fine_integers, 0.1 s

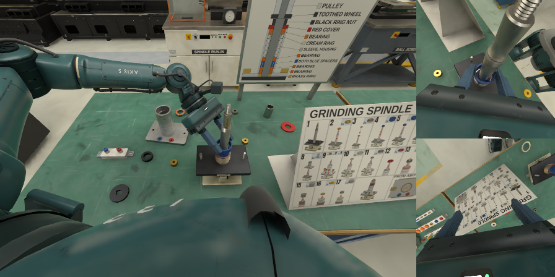R 386 -306 391, 0 0 -100, 0 100 0, 110. L 386 52 149, -30 -68 -67, -92 40 0, 46. Base. Head 15 50. Camera 104 20 503, 62 17 -77, 26 -97 0
38637,-30595,39089,4,31415,-3,11000,38637,5174,14868,13006,-19847,5824,4572,0,0,0,2633,8734

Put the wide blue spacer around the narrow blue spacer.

38621,-30600,39095,5,31414,-1,11000,38639,5168,13673,13050,-19863,5737,3595,5,2,0,2629,8733
